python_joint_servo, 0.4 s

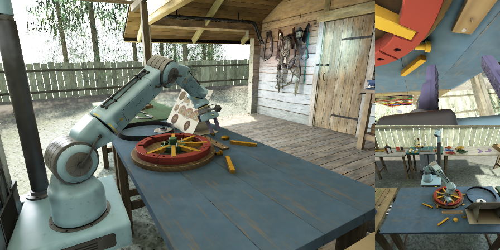R joints -17 52 21 68 -70 85 -90, 659 227 106, 18 -39 -90, 91 42 0, 52. Torso joints 509. Base. Camera 96 -670 413, 42 87 -25, 90 -44 -3
arm.servo_j([-0.305, 0.904, 0.375, 1.193, -1.216, 1.490, -1.566])
arm.gripper.move(0.052)
torso.move(0.509)
base.move(0.000, 0.000, 0.000)

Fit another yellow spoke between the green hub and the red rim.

arm.servo_j([-0.248, 1.026, 0.416, 1.018, -1.392, 1.190, -1.969])
